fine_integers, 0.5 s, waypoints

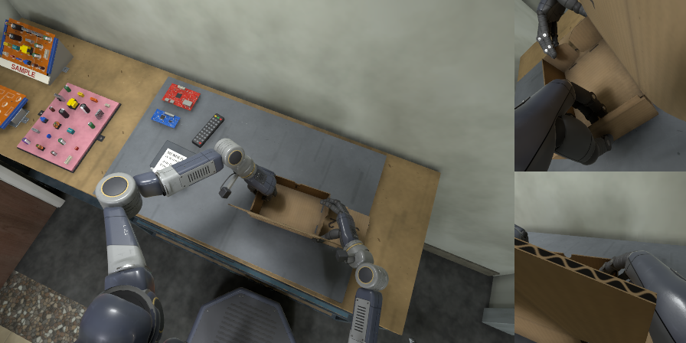R 508 -96 932, 12 72 -68, 97 5 23, 96, tips 15 -22 118, 21 99 126, 9 104 125, -15 105 120, -27 96 106. L 519 112 917, 0 6 -100, -1 100 6, 14, tips 15 -32 123, 24 -61 125, 6 -60 124, -10 -42 59, -21 -40 54. Base. Camera 196 -1 1949, 35 14 -93, 37 -93 0
50796,-9634,93156,-16679,-19425,-9514,9600,1526,-2180,11816,2113,9874,12582,913,10399,12485,-1519,10537,11963,-2745,9646,10594,51942,11168,91659,-216,31367,973,1376,1548,-3174,12335,2353,-6051,12494,570,-6049,12413,-1022,-4229,5932,-2130,-4011,5410,0,0,0

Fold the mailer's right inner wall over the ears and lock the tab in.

50688,-9544,92652,-16633,-19295,-9248,9600,1481,-1986,11895,2096,9902,12574,370,10145,12560,-1216,9681,12146,-2733,9667,10581,51951,11451,91471,-195,31392,-793,19,1862,-5854,11268,2121,-4635,11964,509,-5018,11907,-1022,-4229,5832,-2131,-4111,5311,2,-7,-1
